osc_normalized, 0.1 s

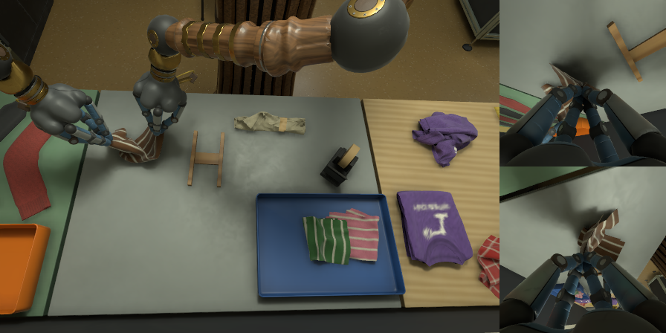R 476 -469 125, 9 37 -92, -54 80 27, 0, tips 0 -9 180, 11 1 182, 1 9 183, -9 0 183. L 419 -336 93, 29 -27 -92, 2 96 -27, 0, tips 0 9 181, 13 -2 182, 1 -8 183, -9 0 184. Base. Camera 824 -112 800, -37 7 -93, 1 100 7

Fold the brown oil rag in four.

[-0.016, -0.015, 0.014, 0.001, 0.000, 0.016, 1.00, 0.000, 0.000, 0.000, 0.000, 0.000, 0.000, 0.000, 0.000, 0.000, 0.000, 0.000, 0.000, 0.005, 0.015, 0.034, 0.003, 0.007, -0.058, 1.00, 0.000, 0.000, 0.000, 0.000, 0.000, 0.000, 0.000, 0.000, 0.000, 0.000, 0.000, 0.000, 0.000, 0.000, 0.000]
